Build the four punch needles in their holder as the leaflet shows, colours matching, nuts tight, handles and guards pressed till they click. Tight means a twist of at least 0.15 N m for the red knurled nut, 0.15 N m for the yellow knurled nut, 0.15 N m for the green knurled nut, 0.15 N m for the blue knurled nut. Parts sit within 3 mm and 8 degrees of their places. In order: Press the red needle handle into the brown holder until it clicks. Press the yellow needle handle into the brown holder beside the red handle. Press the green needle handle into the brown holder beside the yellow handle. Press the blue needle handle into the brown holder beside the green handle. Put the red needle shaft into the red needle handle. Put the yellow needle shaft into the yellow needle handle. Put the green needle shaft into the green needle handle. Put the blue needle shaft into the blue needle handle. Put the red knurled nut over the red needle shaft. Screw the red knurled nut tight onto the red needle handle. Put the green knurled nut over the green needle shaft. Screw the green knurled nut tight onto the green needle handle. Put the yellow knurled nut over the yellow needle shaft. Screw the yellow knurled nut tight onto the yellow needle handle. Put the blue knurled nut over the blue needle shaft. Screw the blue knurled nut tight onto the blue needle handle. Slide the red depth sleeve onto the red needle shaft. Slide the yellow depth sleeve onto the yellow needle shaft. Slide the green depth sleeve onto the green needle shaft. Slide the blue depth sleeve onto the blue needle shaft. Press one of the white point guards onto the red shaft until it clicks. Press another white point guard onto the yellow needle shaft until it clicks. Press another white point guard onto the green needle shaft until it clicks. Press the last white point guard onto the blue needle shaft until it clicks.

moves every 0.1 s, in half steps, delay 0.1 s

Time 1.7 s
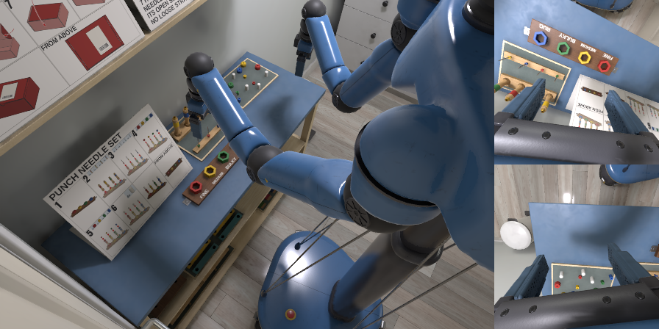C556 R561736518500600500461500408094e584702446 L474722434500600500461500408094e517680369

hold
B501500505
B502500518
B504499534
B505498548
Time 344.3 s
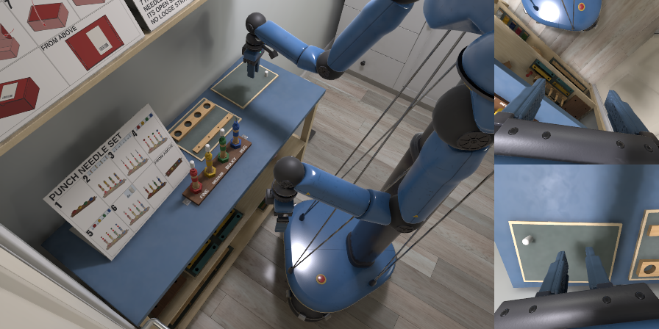C556 R517760536499600499455499411030e576701482 L530743367500600500498500400094e605706350

R555508581
R547506567
R533502549
R518502527
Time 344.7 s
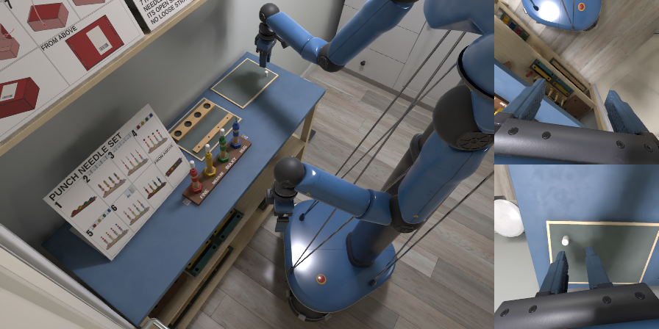C556 R529762552499600499455499411030e578699489 L530743367500600500498500400094e605706350

hold
R500498500
hold
hold
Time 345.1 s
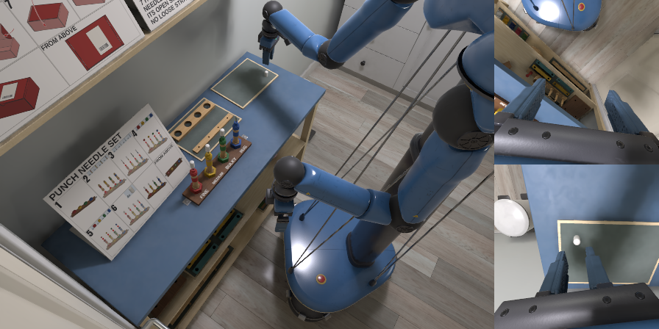C556 R531762556500600500455500411030e578698491 L530743367500600500498500400094e605706350

hold
R500504500 L500504500
R500518500e500518500 L500516500e500518500
R500534500e500536500 L502534500e500536500
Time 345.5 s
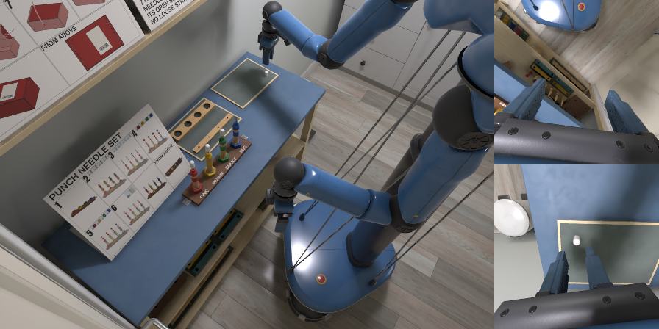C556 R531763556500600500455500411030e578698491 L530744367500600500498500400094e605706350

R500542500e500544500 L500544500e500544500
R500542500e500542500 L498542500e500542500
R500536500e500540500 L500534500e498540500
R500520500e500528500 L502520500e500526500
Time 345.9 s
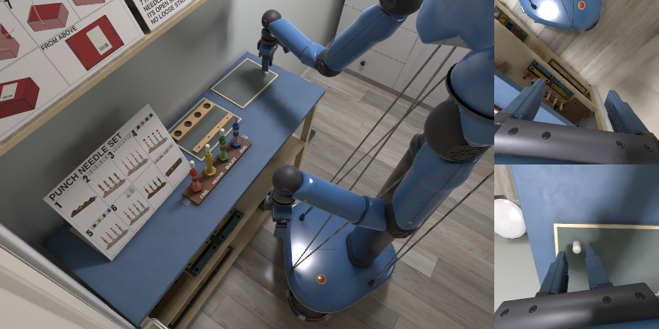C556 R531772556500600500455500411030e578707491 L530753367500600500498500400094e605715350

hold
hold
hold
hold
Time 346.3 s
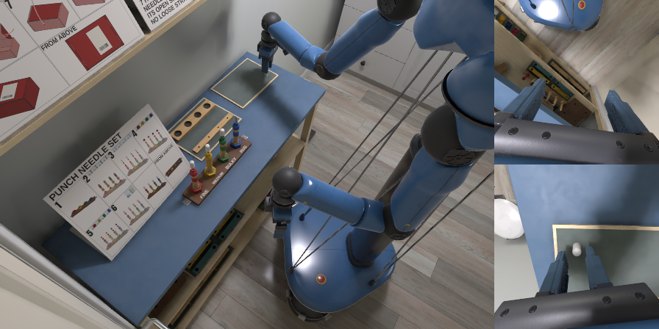C556 R531774556500600500455500411030e578710491 L530755367500600500498500400094e605718350

hold
R500520500
R500538498
R500540498
R500530500
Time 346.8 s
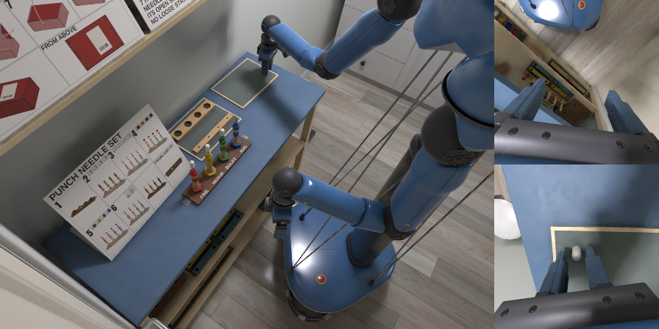C556 R531778556500600500455500411030e578710491 L530755367500600500498500400094e605718350

R500518500
hold
hold
R500498500500500500470
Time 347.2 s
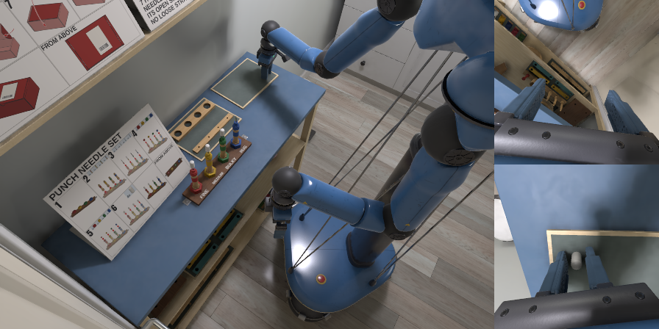C556 R531782556500600500455500411030e577710492 L530755367500600500498500400094e605718350

hold
hold
hold
hold
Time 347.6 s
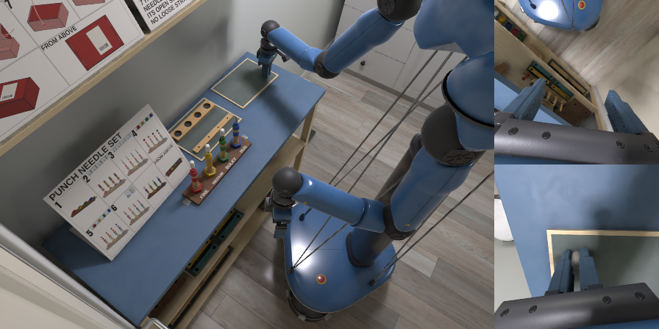C556 R531782556500600500455500411014e577710492 L530755367500600500498500400094e605718350

hold
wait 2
R500496500 L500496500
R500482500e500482500 L500482500e500482500
R500464500e500464500 L500464500e500464500
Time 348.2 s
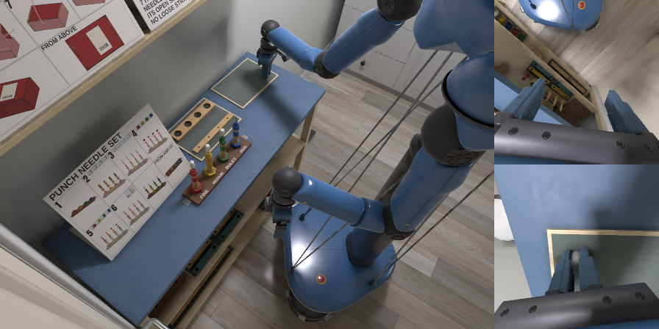C556 R531781556500600500455500411014e577710492 L530754367500600500498500400094e605718350

R502454500e500458500 L500456500e500458500
R502456498e500460498 L500456498e498460500
R500464498e500460500 L500462498e500460500
R500478500e498470502 L500478500e502470500
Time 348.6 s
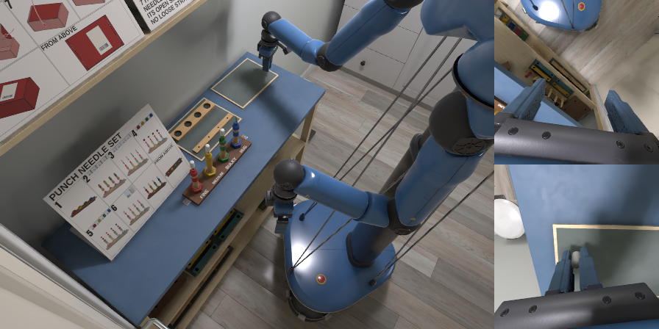C556 R531772556500600500455500411014e577701492 L530744367500600500498500400094e604710350

hold
R500500500
hold
hold
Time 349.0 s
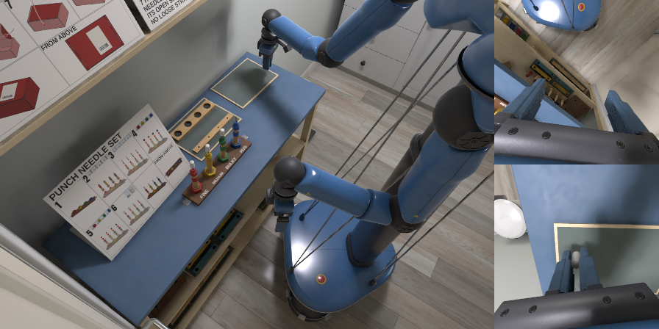C556 R531770556500600500455500411014e577697492 L530743367500600500498500400094e605706350

R493486477
R487472452
R480462430
R473458419
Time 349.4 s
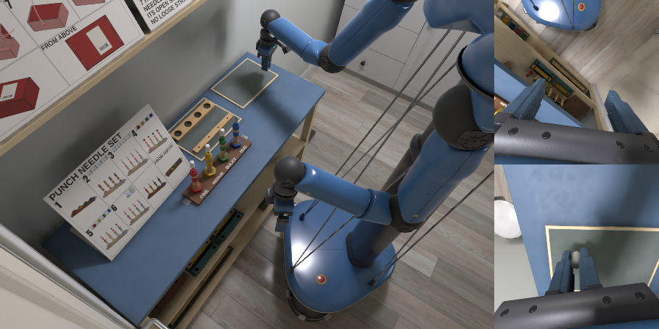C556 R529766549500600500455500411014e578699488 L530743367500600500498500400094e605706350

R468460415
R464464414
R458468415
R454472415
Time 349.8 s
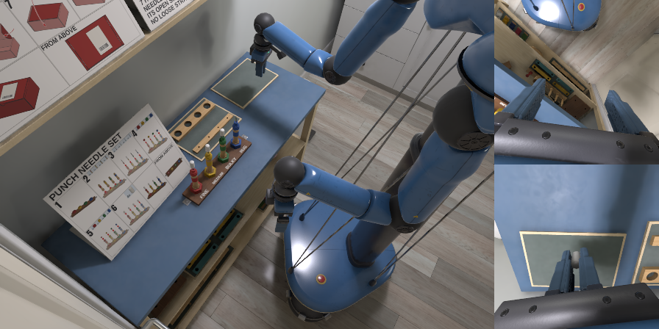C556 R521757530500600501455500411014e581703477 L530743367500600500498500400094e605706350

R452476414
R452476414500500500500
R456474415
R458472413
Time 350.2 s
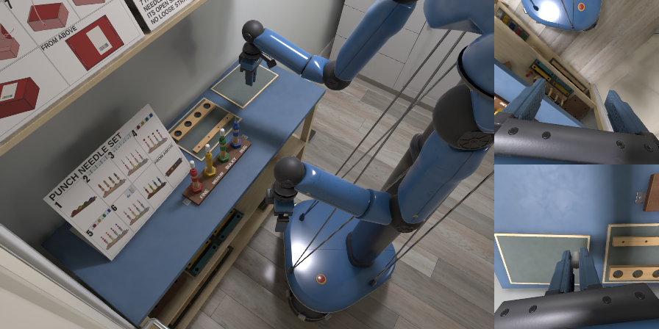C556 R511752511500600501455501411014e580703472 L530743367500600500498500400094e605706350

R460470411
R462470412
R464468412
R466468412 L500500500
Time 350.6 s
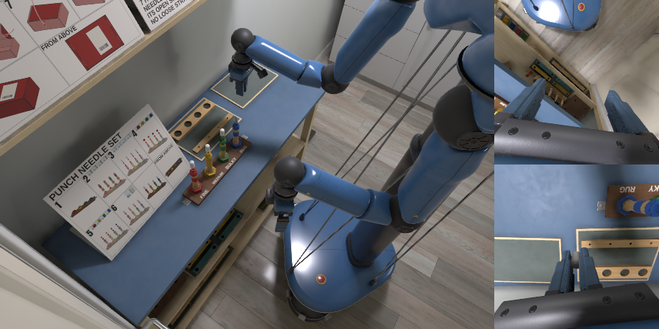C556 R502745491500600501455501411014e577703468 L530743367500600500498500400094e605706350

R468468411
R473470409
R482474411
R495480419
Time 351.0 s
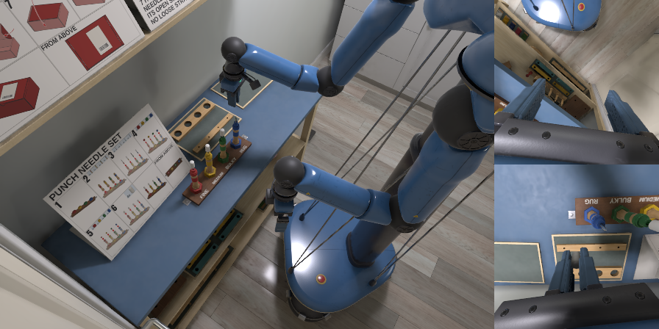C556 R495738471500600501455501411014e572702463 L530743367500600500498500400094e605706350

R513492439
R521504465
R516504484
hold
